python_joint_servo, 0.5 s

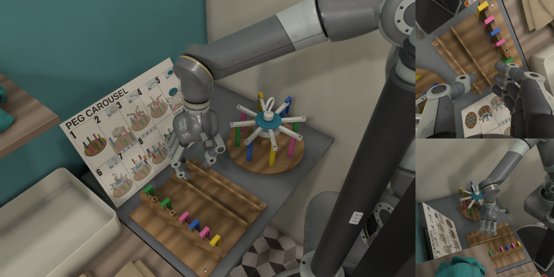R joints -33 20 49 107 -27 68 -53, 151 486 179, -13 5 -99, -48 87 10, 39, tips 0 -32 176, 30 29 178, 0 30 179, -30 29 178. Torso joints 679. Base. Camera -388 292 847, 68 20 -71, 24 -97 -4
arm.servo_j([-0.584, 0.344, 0.863, 1.871, -0.476, 1.194, -0.917])
arm.gripper.move(0.039)
arm.move_thumb(0.000, -0.032, 0.176)
arm.move_index(0.030, 0.029, 0.178)
arm.move_middle(0.000, 0.030, 0.179)
arm.move_ring(-0.030, 0.029, 0.178)
torso.move(0.679)
base.move(0.000, 0.000, 0.000)

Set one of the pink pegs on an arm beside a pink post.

arm.servo_j([-0.675, 0.416, 0.985, 1.952, -0.532, 1.031, -1.136])
arm.move_middle(0.000, 0.031, 0.178)
arm.move_ring(-0.030, 0.030, 0.178)
